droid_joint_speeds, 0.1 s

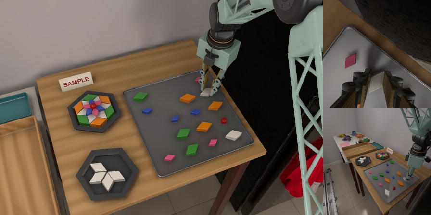R joints 13 49 91 0 40 46, 865 -199 38, 0 0 -100, -86 -51 0, 27. Torso joints 149. Camera 184 319 1026, 53 -25 -81, -38 -92 4

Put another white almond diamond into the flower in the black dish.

[0.00, -0.01, 0.00, 0.00, 0.01, 0.00, 0.86, 0.000]
